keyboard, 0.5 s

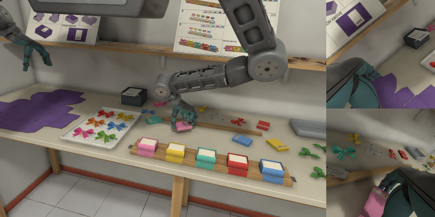R 106 433 790, 1 100 1, 93 -1 37, 65, tips 15 7 125, 24 87 126, 7 87 125, -10 40 58. L -545 227 900, 1 100 1, -39 1 -92, 96, tips 15 12 123, 21 -106 124, 4 -106 125, -13 -107 122. Base. Camera 476, 2 41 91, 100 -5 0

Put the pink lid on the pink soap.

R> a20 r9 s21 q20 x15 ring 0 1 -1
